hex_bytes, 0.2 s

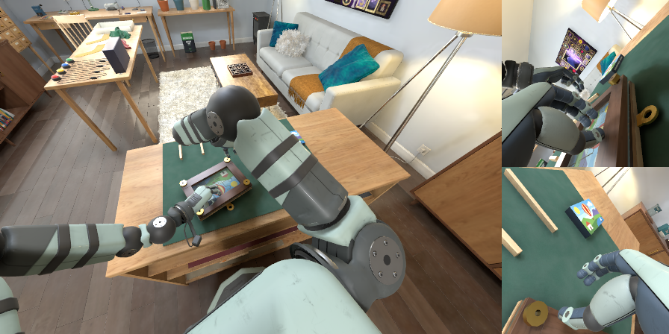R -62 507 457, 1 100 0, 94 -1 34, 42, tips 14 12 104, 20 66 106, 5 66 105, -9 34 56. L -125 538 282, 31 82 48, -46 57 -69, 12, tips 14 -28 104, 20 -52 105, 5 -52 105, -8 -34 56. Base. Head -34 52. Camera 600, 0 79 61, 100 0 0

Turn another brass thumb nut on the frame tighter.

8227AA7FB8148133907957F47FF7FC800800800800800800800800800800800800800800800AF0800800800800800800800800800800800800800800800800800
